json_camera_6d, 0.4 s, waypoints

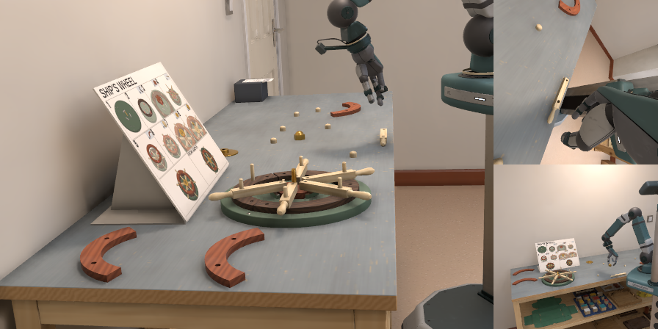R 330 -167 1708, 16 97 -19, 63 5 77, 18, tips 15 24 125, 16 70 126, 6 43 74. Base. Camera 417, -7 -97 -25
{"arm": {"position": [0.330, -0.167, 1.708], "rotation": [-0.760, 0.246, 0.602, 0.630, 0.050, 0.775], "gripper": 0.018, "thumb": [0.015, 0.024, 0.125], "index": [0.016, 0.070, 0.126], "middle": [0.006, 0.043, 0.074]}, "base": [0.000, 0.000, 0.000]}

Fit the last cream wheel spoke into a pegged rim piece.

{"arm": {"position": [0.357, -0.178, 1.772], "rotation": [-0.416, 0.092, 0.905, 0.899, -0.111, 0.424], "gripper": 0.018, "thumb": [0.015, 0.024, 0.125], "index": [0.016, 0.071, 0.125], "middle": [0.006, 0.043, 0.075]}, "base": [0.000, 0.000, 0.000]}
